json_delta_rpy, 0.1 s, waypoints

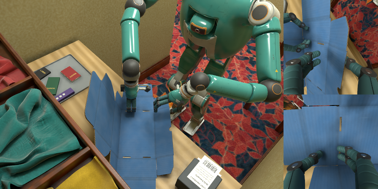R 615 -16 779, 1 1 -100, 72 69 1, 36, tips 0 -29 144, 12 24 146, -12 25 146. L 556 121 807, 33 -40 -86, -60 61 -51, 55, tips 0 38 146, 12 -35 146, -12 -34 146. Base. Camera 1088 451 1669, -48 -41 -77, -67 74 2

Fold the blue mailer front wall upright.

{"right": {"position": {"x": -0.2, "y": -0.8, "z": -10.3}, "rotation": {"roll": 0.4, "pitch": -0.4, "yaw": 0.3}, "thumb": {"thumb_x": 0.0, "thumb_y": 0.4, "thumb_z": 1.0}, "index": {"index_x": 0.0, "index_y": 0.6, "index_z": 0.8}, "middle": {"middle_x": 0.0, "middle_y": 0.5, "middle_z": -0.1}}, "left": {"position": {"x": 28.7, "y": -3.2, "z": 23.3}, "rotation": {"roll": 1.5, "pitch": 3.7, "yaw": -0.8}, "grip": 0.32, "thumb": {"thumb_x": 0.0, "thumb_y": -4.0, "thumb_z": -1.0}, "index": {"index_x": 0.0, "index_y": -0.4, "index_z": 0.6}, "middle": {"middle_x": 0.0, "middle_y": -0.3, "middle_z": 0.0}}, "base": {"forward": 0.2, "left": -0.4, "turn_left": 0.0}}
